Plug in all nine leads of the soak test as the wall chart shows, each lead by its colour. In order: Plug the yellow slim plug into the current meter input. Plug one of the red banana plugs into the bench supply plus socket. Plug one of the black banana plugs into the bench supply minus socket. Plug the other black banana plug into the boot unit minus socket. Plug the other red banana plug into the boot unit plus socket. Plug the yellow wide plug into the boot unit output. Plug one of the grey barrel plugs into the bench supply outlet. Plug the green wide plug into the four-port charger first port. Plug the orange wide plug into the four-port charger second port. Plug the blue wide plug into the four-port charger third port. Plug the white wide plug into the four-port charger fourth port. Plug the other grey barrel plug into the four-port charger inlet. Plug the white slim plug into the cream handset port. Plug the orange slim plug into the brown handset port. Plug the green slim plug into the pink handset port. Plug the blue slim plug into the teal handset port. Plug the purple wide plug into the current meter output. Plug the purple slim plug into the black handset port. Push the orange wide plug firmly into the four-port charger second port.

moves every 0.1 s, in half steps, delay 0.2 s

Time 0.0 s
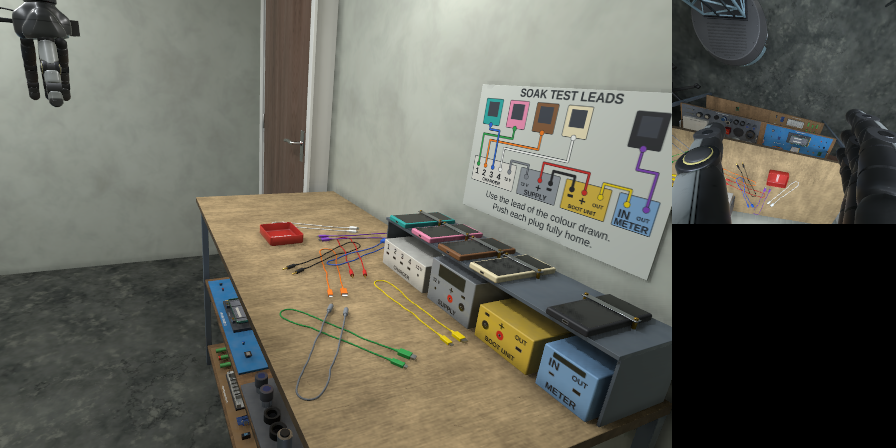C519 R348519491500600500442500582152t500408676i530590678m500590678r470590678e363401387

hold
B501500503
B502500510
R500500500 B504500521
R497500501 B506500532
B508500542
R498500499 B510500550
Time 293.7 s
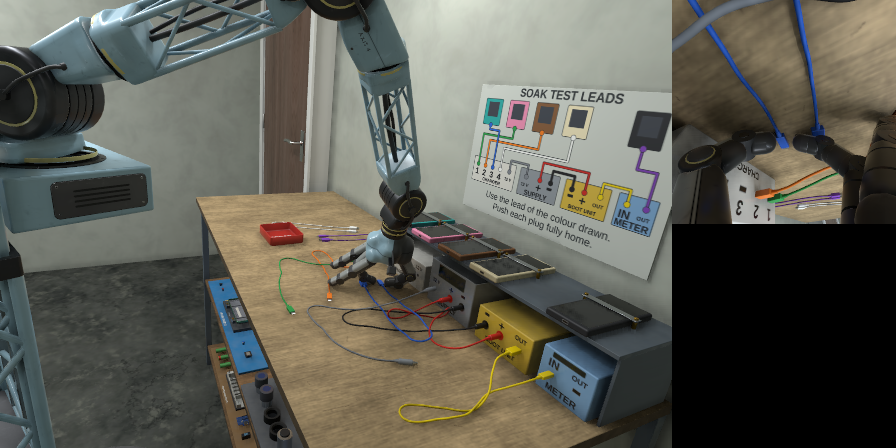C519 R538624497495594535401492508019t500478657i530622660m500521660r470623659e499464421

R504504500500484502500t500501502i500503497m500497501r500502498e508522481
R506504500500470502500t500503501m500495500e513536467
R506504498500476502500t500504500m500495500
Rt500503501m500495500
Rt500502501m500495500
Rt500502501m500495500
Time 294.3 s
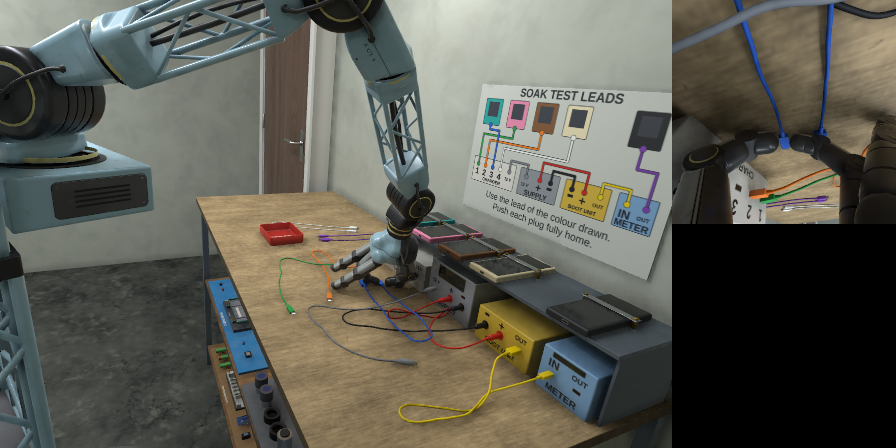C519 R539624496490594534401492494011t500482657i530621661m500516660r470622659e500468417

Rt500503501m500495500
Rt500500499m500498498r500502498
Rt500501498i500501499m500495496r500499501
Ri500498501r500497503
Rt500503499i500497502m500495498r500496503
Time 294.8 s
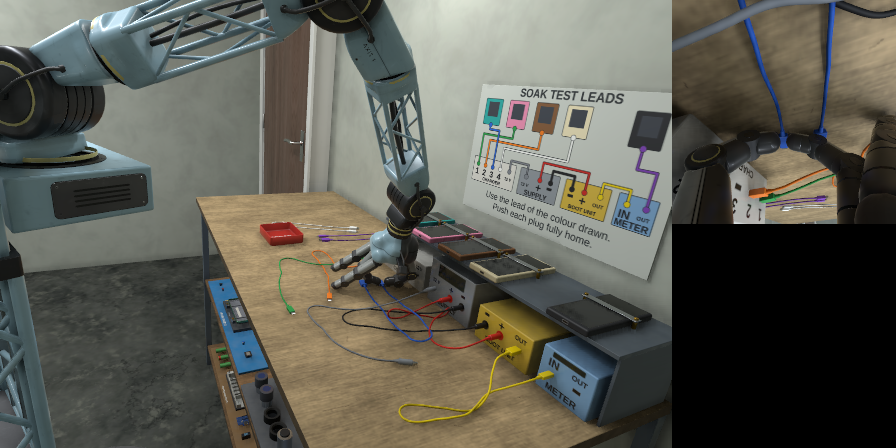C519 R539624496490594534401492494006t500483658i530620661m500513660r470622660e500468417

Ri500498502r500496503
R500500496i500499501r500496503e499502488
R499496492r500495504e498502478
R499488486e496500470
R499478484t500503499i500499501m500495498r500497502e492488473
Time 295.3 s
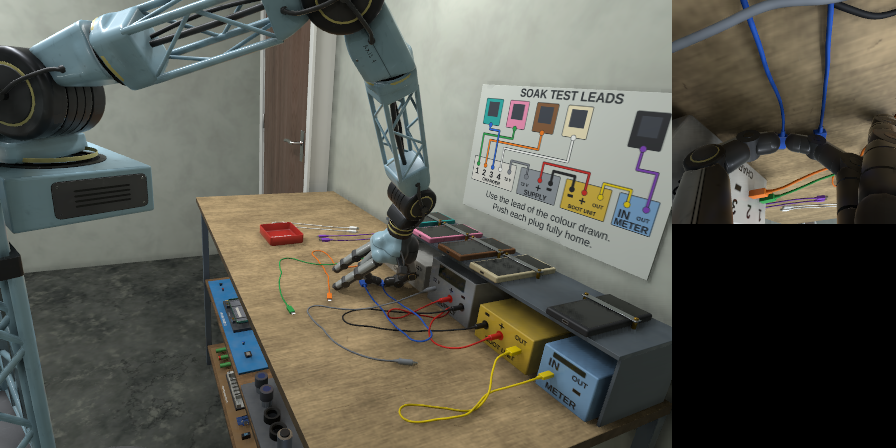C519 R539623496489594533401491494005t500483657i530616664m500512660r470615665e500469415

R501474486i500497502r500497502e490482479
R499474490t500502499m500497499
R498484494r500498501
Ri500498501
Rt500503499
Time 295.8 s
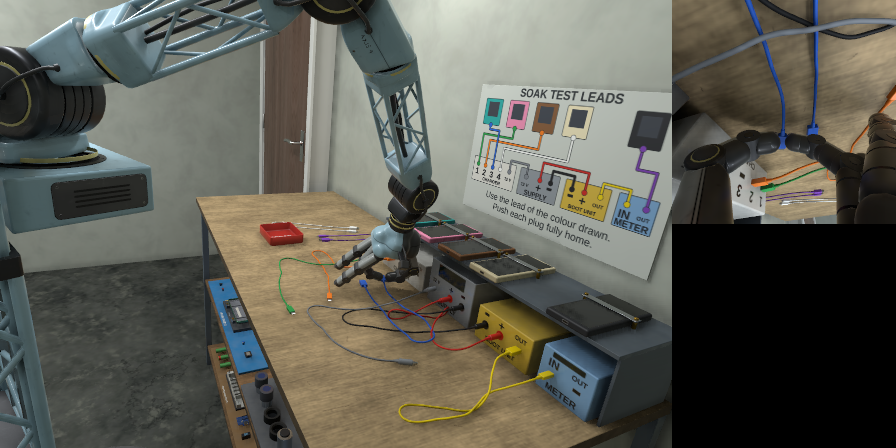C519 R539618493490594534401491494005t500483658i530613667m500511660r470611668e498466411

Ri500497502r500498501
R498498500i500497502m500496498
R484492501t500505497i500495503m500493496r500496502
R464486499t500506497i500494503m500491496r500494504
R440478501i500494504r500492504
R422474502500502500500i500493504r500493504
